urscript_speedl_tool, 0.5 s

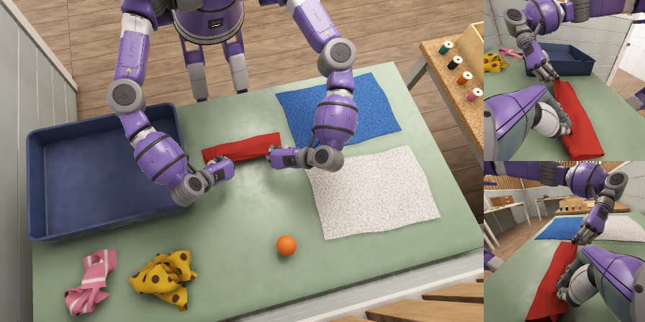R -68 976 391, -15 79 59, 98 5 19, 0, tips 14 36 123, 21 46 124, 4 45 125, -13 47 122. L 113 980 434, -15 79 60, 95 -5 30, 0, tips 12 -42 125, 20 -50 125, 2 -50 127, -12 -47 122. Base. Camera 1040, 1 93 37, 100 -1 0

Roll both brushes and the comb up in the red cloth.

speedl(in_tool([-0.034, 0.002, 0.006, -0.01, -0.17, 0.00]), a=5) # right
rq_move(255) # right
set_thumb([0.000, 0.000, 0.000]) # right
set_index([0.000, 0.000, 0.000]) # right
set_middle([0.000, 0.000, 0.000]) # right
set_ring([0.000, 0.000, 0.000]) # right
speedl(in_tool([-0.036, -0.003, 0.006, 0.02, -0.18, 0.00]), a=5) # left
rq_move(255) # left
set_thumb([0.000, 0.000, 0.000]) # left
set_index([0.000, 0.000, 0.000]) # left
set_middle([0.000, 0.000, 0.000]) # left
set_ring([0.000, 0.000, 0.000]) # left
set_base([0.000, 0.000, 0.000])
